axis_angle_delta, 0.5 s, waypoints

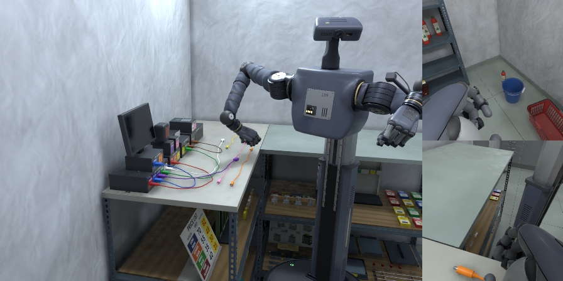R 10 -439 51, -44 -25 -86, -49 87 0, 13, tips 17 27 107, 18 67 108, 6 44 75, -10 40 67, -21 39 59. L 399 359 309, 17 -47 -86, -94 -34 0, 15, tips 17 -26 106, 17 -68 108, 7 -44 74, -10 -40 66, -21 -39 60. Base. Camera 1485 765 636, -67 -68 -29, -71 70 0

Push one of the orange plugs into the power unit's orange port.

right position: -3.6 -2.2 -4.8; rotation: 0.13 -0.23 0.96 0.5; gripper: 1.4; thumb: 0.1 -0.1 -0.1; index: 0.0 0.0 -0.1; middle: 0.0 0.0 0.0; ring: 0.0 0.0 0.0; little: 0.0 0.0 0.0
left position: 0.0 0.0 0.0; thumb: 0.0 0.0 0.0; index: 0.0 0.0 0.0; middle: 0.0 0.0 0.0; ring: 0.0 0.0 0.0; little: 0.0 0.0 0.0
base: 0.0 0.0 0.0
